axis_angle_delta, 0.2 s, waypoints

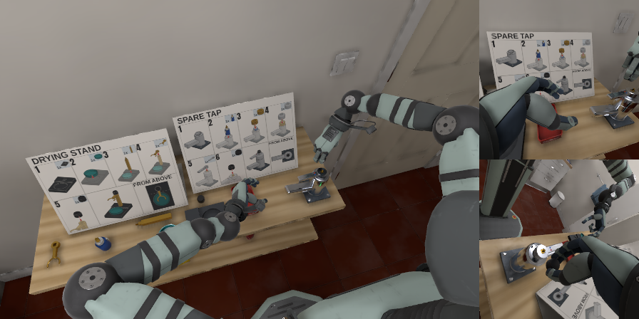R 525 -169 168, 1 1 -100, -47 88 0, 18, tips 12 23 104, 20 53 105, 5 54 105, -8 36 47. L 461 74 175, 10 -76 -65, -99 -14 1, 50, tips 13 -8 105, 20 -71 105, 5 -71 105, -8 -34 55. Base. Camera 109 218 909, 55 -13 -83, -28 -96 -3

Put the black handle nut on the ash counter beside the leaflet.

right position: 2.4 -0.7 -1.9; rotation: 0.02 -0.05 -1.00 8.5; gripper: 0.3; thumb: 0.2 1.3 -0.4; index: 0.0 -0.6 -0.2; middle: 0.0 -0.7 -0.3; ring: 0.0 0.0 0.0
left position: 0.0 0.0 0.0; rotation: -0.42 -0.06 0.91 0.7; gripper: 5.1; thumb: 0.0 0.0 0.0; index: 0.0 0.0 0.0; middle: 0.0 0.1 0.0; ring: 0.0 0.1 0.1
base: 0.0 0.0 0.0
